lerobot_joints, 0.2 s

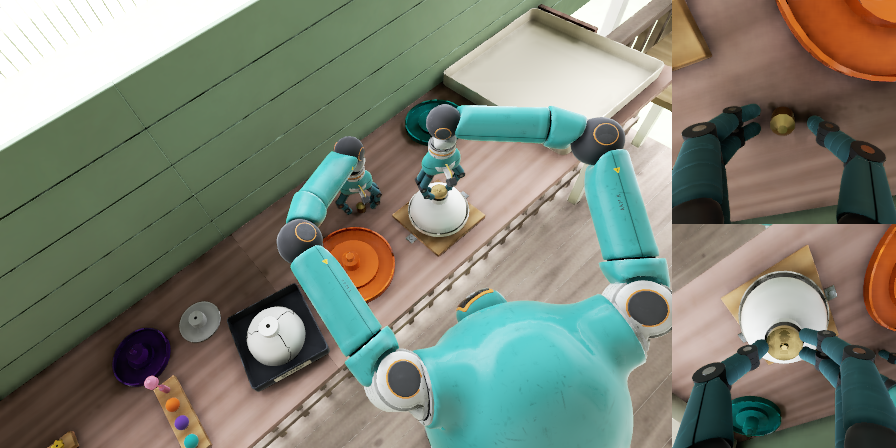R joints 121 41 -82 82 114 -92 -23, 473 -23 1117, 1 0 -100, 0 100 0, 33, tips 0 -25 145, 12 25 147, -12 24 146. L joints 114 48 -103 70 -64 78 134, 574 172 1005, 0 0 -100, -8 100 0, 52, tips 0 35 145, 12 -34 146, -12 -34 146. Torso joints 473. Base. Camera -166 259 2051, 56 0 -83, -24 -96 -16
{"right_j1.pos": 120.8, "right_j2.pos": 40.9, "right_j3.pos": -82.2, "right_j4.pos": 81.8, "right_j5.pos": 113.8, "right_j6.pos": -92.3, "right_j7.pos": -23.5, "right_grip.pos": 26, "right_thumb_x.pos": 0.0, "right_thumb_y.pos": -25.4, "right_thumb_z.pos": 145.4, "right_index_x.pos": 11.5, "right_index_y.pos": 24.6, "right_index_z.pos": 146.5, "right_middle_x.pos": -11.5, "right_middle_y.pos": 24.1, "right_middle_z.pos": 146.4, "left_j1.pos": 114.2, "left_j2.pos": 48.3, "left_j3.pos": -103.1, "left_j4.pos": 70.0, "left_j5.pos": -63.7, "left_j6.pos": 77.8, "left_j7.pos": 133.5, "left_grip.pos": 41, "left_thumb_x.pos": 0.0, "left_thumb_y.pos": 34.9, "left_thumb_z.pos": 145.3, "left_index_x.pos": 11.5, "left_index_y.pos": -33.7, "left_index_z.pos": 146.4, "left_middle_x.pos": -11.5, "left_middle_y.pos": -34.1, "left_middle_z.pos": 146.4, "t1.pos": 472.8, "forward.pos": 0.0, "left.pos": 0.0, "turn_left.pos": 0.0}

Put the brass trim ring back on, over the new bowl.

{"right_j1.pos": 120.3, "right_j2.pos": 41.0, "right_j3.pos": -82.2, "right_j4.pos": 82.2, "right_j5.pos": 113.5, "right_j6.pos": -91.8, "right_j7.pos": -23.2, "right_grip.pos": 14, "right_thumb_x.pos": 0.0, "right_thumb_y.pos": -14.9, "right_thumb_z.pos": 142.5, "right_index_x.pos": 11.5, "right_index_y.pos": 14.9, "right_index_z.pos": 143.7, "right_middle_x.pos": -11.5, "right_middle_y.pos": 16.5, "right_middle_z.pos": 144.5, "left_j1.pos": 114.2, "left_j2.pos": 48.3, "left_j3.pos": -103.1, "left_j4.pos": 70.0, "left_j5.pos": -63.8, "left_j6.pos": 77.8, "left_j7.pos": 133.5, "left_grip.pos": 41, "left_thumb_x.pos": 0.0, "left_thumb_y.pos": 35.1, "left_thumb_z.pos": 145.4, "left_index_x.pos": 11.5, "left_index_y.pos": -33.4, "left_index_z.pos": 146.5, "left_middle_x.pos": -11.5, "left_middle_y.pos": -33.8, "left_middle_z.pos": 146.4, "t1.pos": 472.8, "forward.pos": 0.0, "left.pos": 0.0, "turn_left.pos": 0.0}
